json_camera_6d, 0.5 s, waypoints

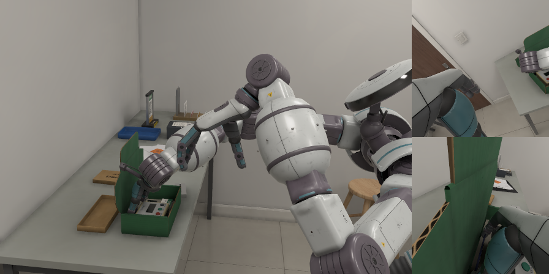R -252 247 1472, -42 85 32, 11 -30 95, 59, tips 21 3 154, 21 109 155, 9 56 79. L 17 61 1039, -4 95 31, 100 2 7, 119, tips 22 14 152, 30 -130 154, 6 -130 154. Base. Camera 764, 3 -95 -32
{"right": {"position": [-0.252, 0.247, 1.472], "rotation": [-0.903, -0.428, -0.034, 0.108, -0.303, 0.947], "gripper": 0.059, "thumb": [0.021, 0.003, 0.154], "index": [0.021, 0.109, 0.155], "middle": [0.009, 0.056, 0.079]}, "left": {"position": [0.017, 0.061, 1.039], "rotation": [-0.057, -0.312, 0.948, 0.998, 0.018, 0.065], "gripper": 0.119, "thumb": [0.022, 0.014, 0.152], "index": [0.030, -0.130, 0.154], "middle": [0.006, -0.130, 0.154]}, "base": [0.000, 0.000, 0.000]}

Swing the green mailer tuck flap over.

{"right": {"position": [-0.252, 0.244, 1.470], "rotation": [-0.903, -0.428, -0.034, 0.108, -0.303, 0.947], "gripper": 0.062, "thumb": [0.021, 0.001, 0.154], "index": [0.021, 0.113, 0.155], "middle": [0.009, 0.054, 0.087]}, "left": {"position": [0.017, 0.061, 1.039], "rotation": [-0.057, -0.312, 0.948, 0.998, 0.018, 0.065], "gripper": 0.119, "thumb": [0.022, 0.014, 0.152], "index": [0.030, -0.130, 0.154], "middle": [0.006, -0.130, 0.154]}, "base": [0.000, 0.000, 0.000]}
